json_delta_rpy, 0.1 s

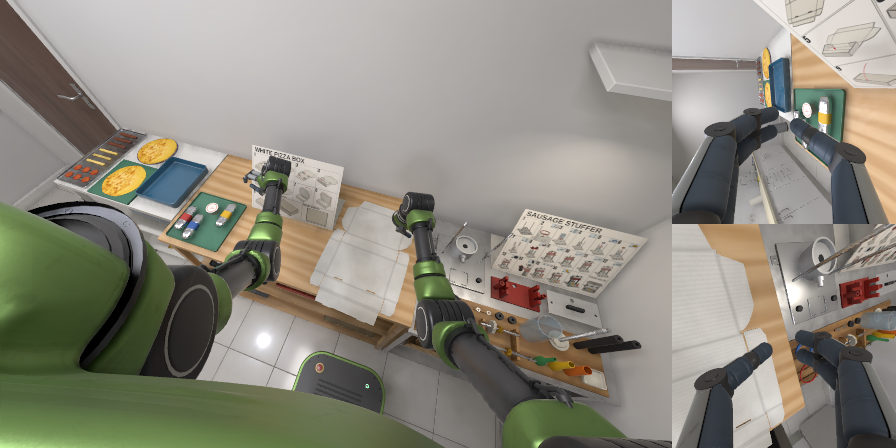R 651 -108 1002, 13 -47 -87, -17 -88 45, 25, tips 0 -21 145, 12 21 147, -12 21 147. L 644 566 1075, 19 89 -42, -15 -39 -91, 12, tips 0 15 145, 12 -14 147, -12 -14 147. Base. Camera 103 24 1821, 52 17 -84, 32 -95 0

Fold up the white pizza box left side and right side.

{"right": {"position": {"x": 0.0, "y": -3.3, "z": -0.2}, "rotation": {"roll": 1.3, "pitch": -1.2, "yaw": -3.0}}, "left": {"position": {"x": 4.3, "y": -17.6, "z": -2.2}, "rotation": {"roll": -0.6, "pitch": -2.5, "yaw": 2.2}}}
